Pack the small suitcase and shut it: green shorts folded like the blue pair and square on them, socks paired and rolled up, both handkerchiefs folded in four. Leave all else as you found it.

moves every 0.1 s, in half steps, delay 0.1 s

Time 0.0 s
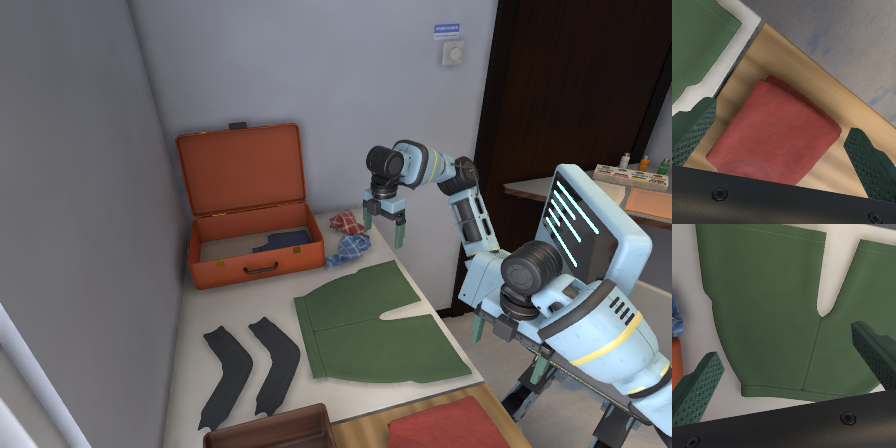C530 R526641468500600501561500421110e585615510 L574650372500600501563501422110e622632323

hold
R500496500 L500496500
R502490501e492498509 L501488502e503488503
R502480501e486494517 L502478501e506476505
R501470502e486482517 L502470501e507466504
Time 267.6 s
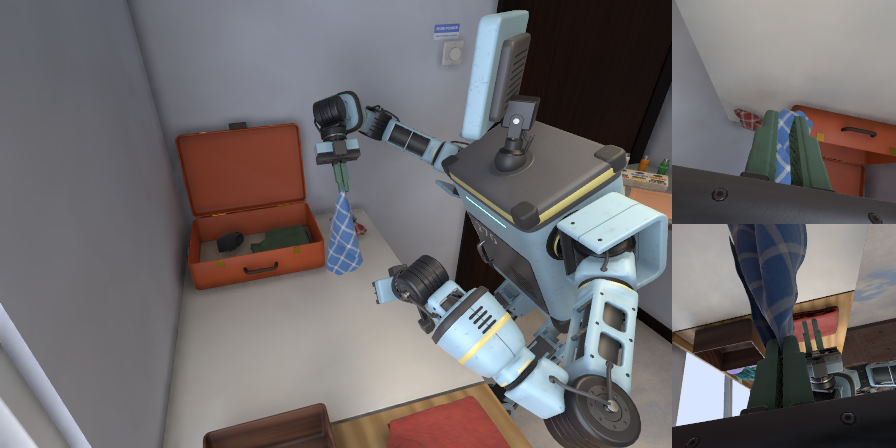C530 R501608472515582444597500525002e528589566 L525649421482571568403500475012e588636335

hold
hold
hold
hold
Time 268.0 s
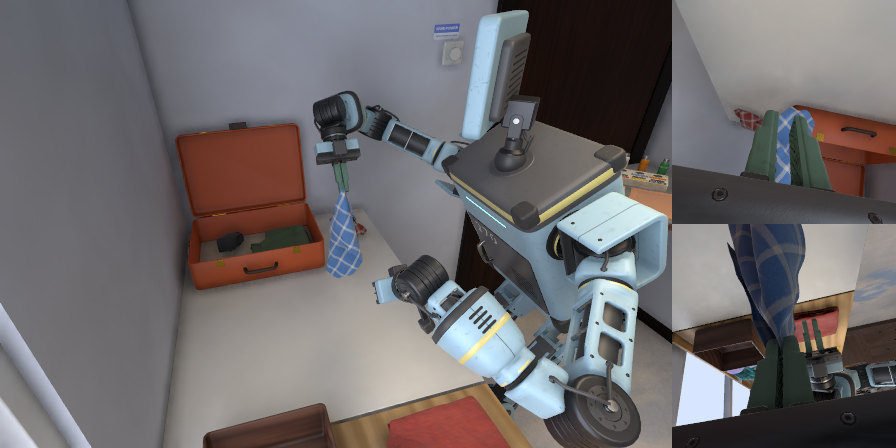C530 R501608472515582444597500525002e528589566 L525649421482571568403500475012e588636335

hold
hold
hold
hold
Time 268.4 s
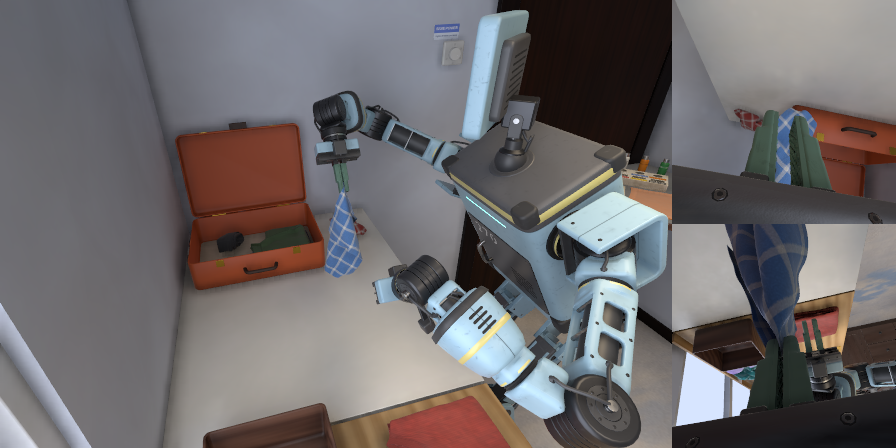C530 R501608472515582444597500525002e528589566 L525649421482571568403500475012e588636335

hold
hold
hold
hold
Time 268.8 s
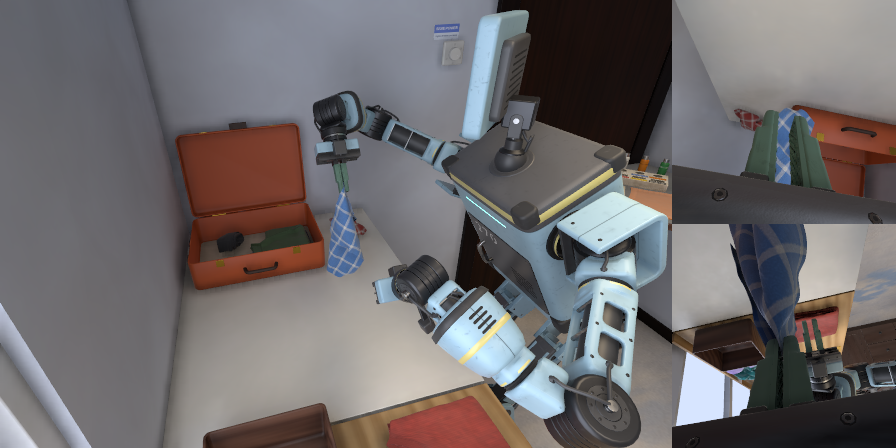C530 R501608472515582444597500525002e528589566 L525649421482571568403500475012e588636335

hold
hold
hold
hold
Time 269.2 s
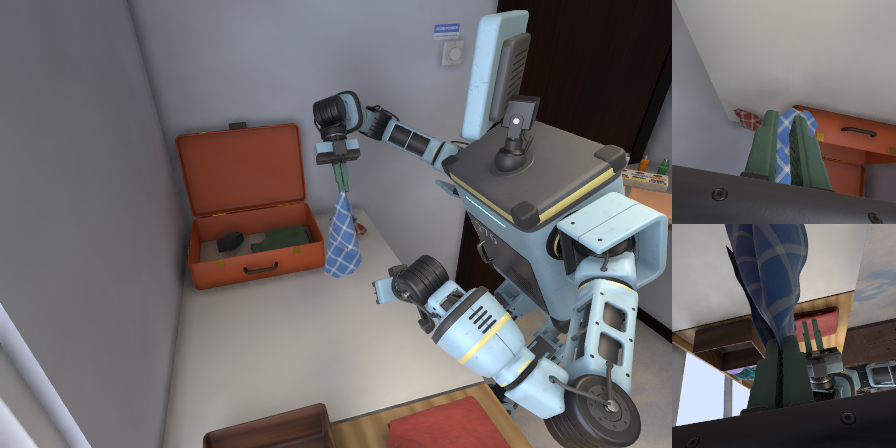C530 R501608472515582444597500525002e528589566 L525649421482571568403500475012e588636335

hold
hold
hold
hold
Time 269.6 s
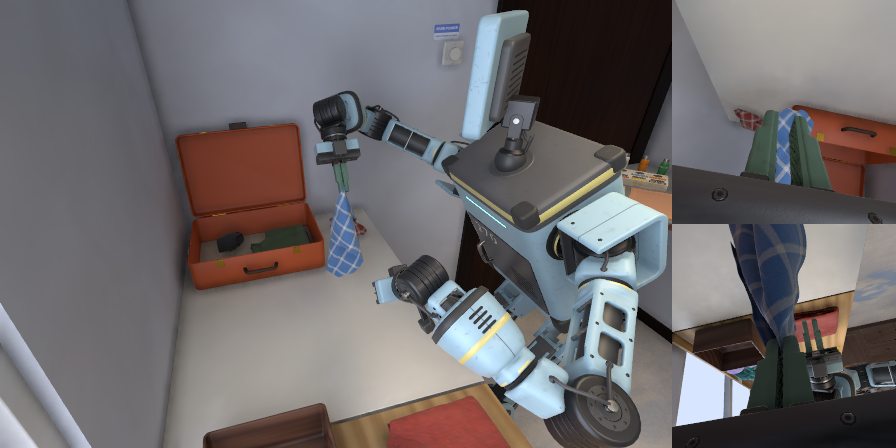C530 R501608472515582444597500525002e528589566 L525649421482571568403500475012e588636335

hold
hold
hold
hold
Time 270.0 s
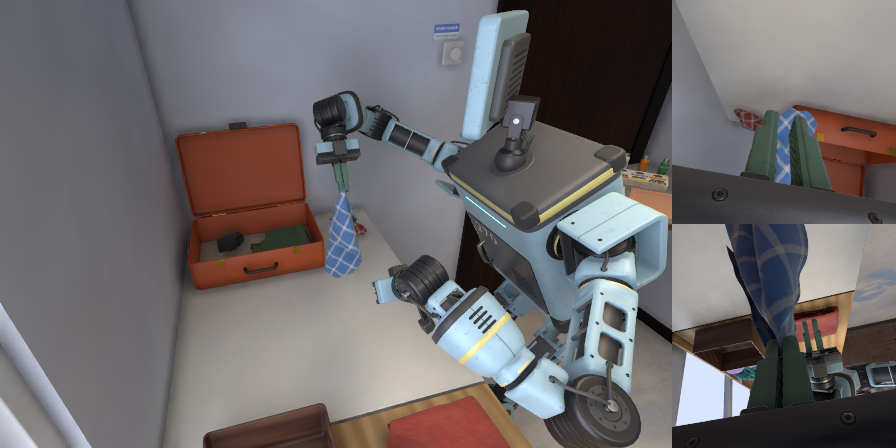C530 R501608472515582444597500525002e528589566 L525649421482571568403500475012e588636335

hold
hold
hold
hold
